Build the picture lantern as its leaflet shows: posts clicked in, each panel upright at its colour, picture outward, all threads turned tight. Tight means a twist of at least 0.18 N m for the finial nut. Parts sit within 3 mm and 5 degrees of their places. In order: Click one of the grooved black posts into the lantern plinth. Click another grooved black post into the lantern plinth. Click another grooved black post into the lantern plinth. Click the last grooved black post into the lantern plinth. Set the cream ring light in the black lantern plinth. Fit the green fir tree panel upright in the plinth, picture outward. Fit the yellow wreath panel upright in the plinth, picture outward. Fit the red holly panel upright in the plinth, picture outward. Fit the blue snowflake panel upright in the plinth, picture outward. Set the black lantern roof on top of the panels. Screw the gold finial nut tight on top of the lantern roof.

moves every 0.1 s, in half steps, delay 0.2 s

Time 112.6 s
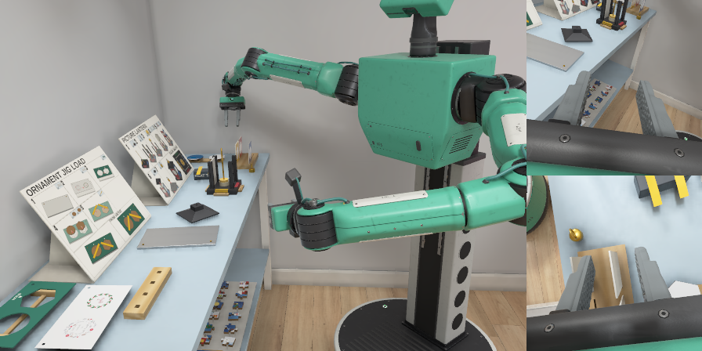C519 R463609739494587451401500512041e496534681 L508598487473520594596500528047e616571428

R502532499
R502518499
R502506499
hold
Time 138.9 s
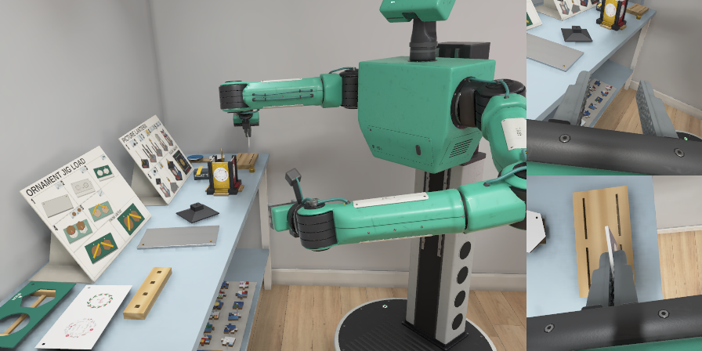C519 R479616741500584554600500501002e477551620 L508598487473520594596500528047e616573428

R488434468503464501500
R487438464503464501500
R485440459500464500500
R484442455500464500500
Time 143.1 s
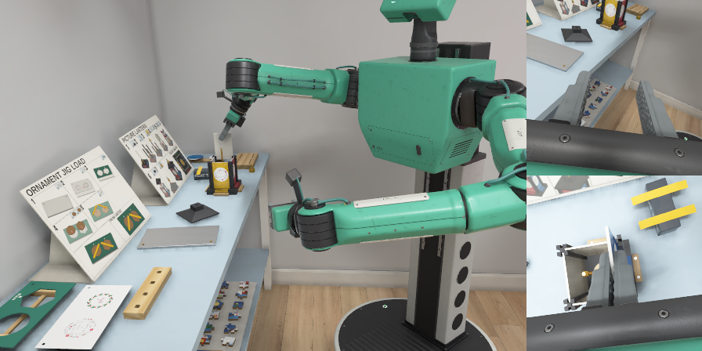C519 R455608678446584507512500599002e486534585 L508598487473520594596500528047e616572428

R502564499
R502560499
R503550501e495528504
R503538501
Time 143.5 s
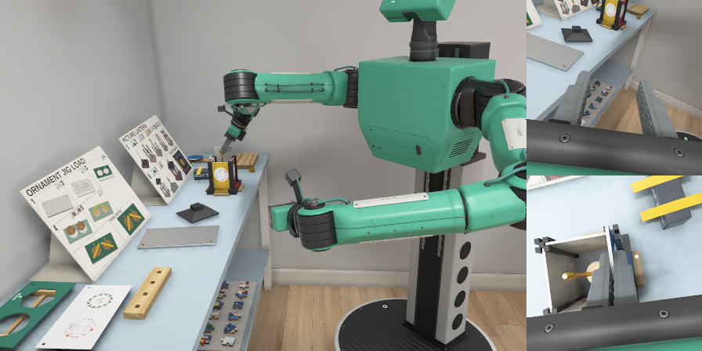C519 R455624678446584507512500599002e484545587 L508598487473520594596500528047e616572428

R504524499
R504514499500500500516
R502506499
hold
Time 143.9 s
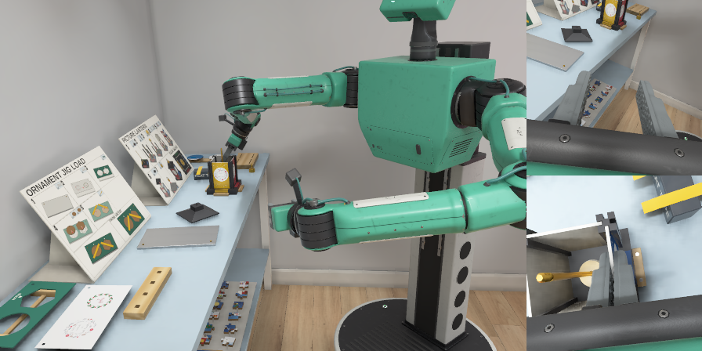C519 R455630678446584507512500599006e483548589 L508598487473520594596500528047e616572428

R503498501
hold
hold
hold
R502476499
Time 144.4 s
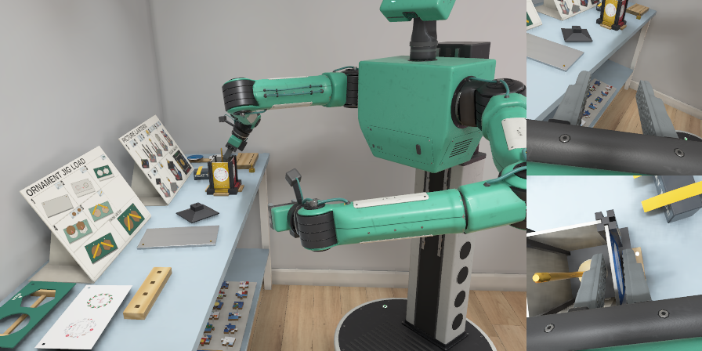C519 R455631678446584507512500599018e483549589 L508598487473520594596500528047e616572428

R502452499
R500444500
R495444497501498502500e508462491
R477444486500492500500
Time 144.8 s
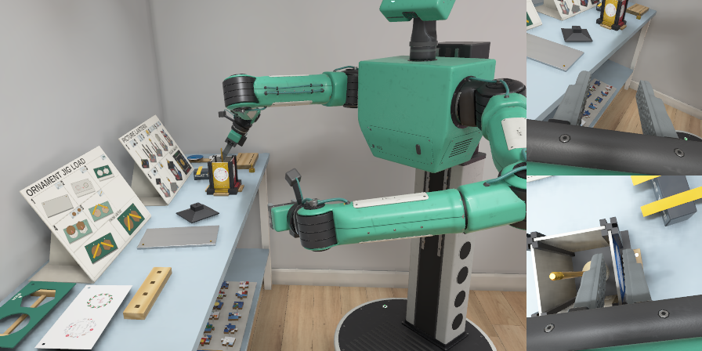C519 R455623678446584507512500599018e484544587 L508598487473520594596500528047e616572428

R455442470500484500513
R439442452500476500500
R439450437500472500512
R445460419500468500500e524476463
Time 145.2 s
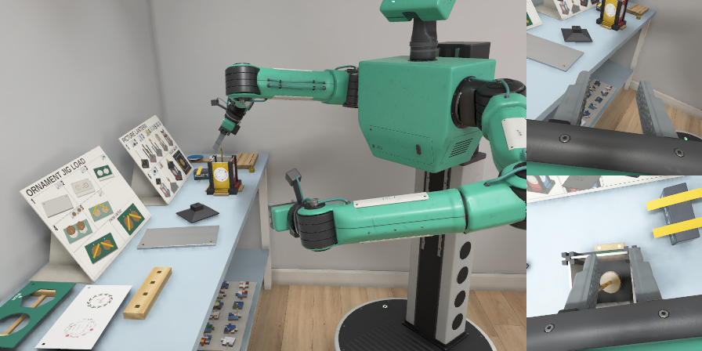C519 R446611671446584501501500600031e487536583 L508598487473520594596500528047e616572428

R457474409501468502511
R469486401499468503500
R482498395498468501511
R490510394500468500500
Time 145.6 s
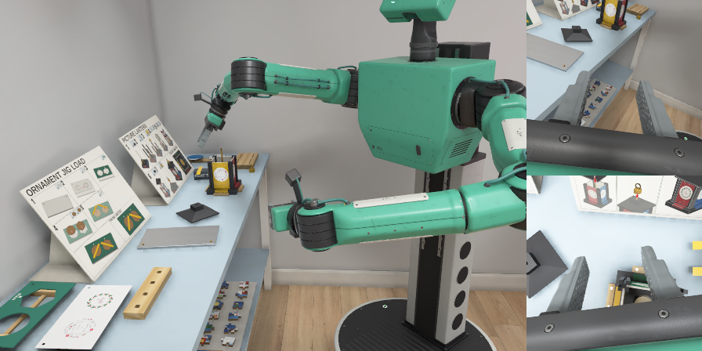C519 R435605651447584487476500597053e493533574 L508598487473520594596500528047e616572428

R497520394500468500506e534512448
R504528398500468500500e533514452
R509534401500468500500e532522454
R510544405498472501500e529528459
